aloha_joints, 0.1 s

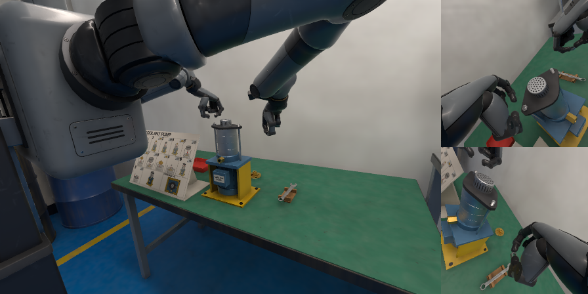R joints 88 78 -99 116 75 -33 32, 595 -168 278, 0 -1 -100, 82 58 -1, 1, tips 17 34 108, 25 57 109, 6 45 63, -14 42 56. L joints 51 54 -45 123 47 -82 53, 570 88 339, 1 0 -100, -96 27 -1, 8, tips 17 -29 108, 25 -64 109, 6 -44 75, -13 -40 67. Torso joints 682. Base. Camera -94 -498 456, 74 61 -27, 62 -78 -8
[0.882, 0.942, -0.790, 2.141, 0.825, -1.431, 0.925, 0.09, 0.017, -0.029, 0.108, 0.025, -0.064, 0.109, 0.006, -0.044, 0.075, -0.013, -0.040, 0.067, 1.540, 1.358, -1.728, 2.031, 1.305, -0.582, 0.553, 0.01, 0.017, 0.034, 0.108, 0.025, 0.057, 0.109, 0.006, 0.045, 0.063, -0.014, 0.042, 0.056, 0.682, 0.000, 0.000, 0.000]

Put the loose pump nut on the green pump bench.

[0.880, 0.944, -0.789, 2.142, 0.825, -1.428, 0.925, 0.09, 0.017, -0.028, 0.108, 0.025, -0.064, 0.109, 0.006, -0.043, 0.075, -0.013, -0.040, 0.067, 1.469, 1.399, -1.746, 1.981, 1.311, -0.516, 0.481, 0.00, 0.019, 0.043, 0.104, 0.025, 0.049, 0.104, 0.006, 0.045, 0.063, -0.013, 0.042, 0.056, 0.682, 0.000, 0.000, 0.000]
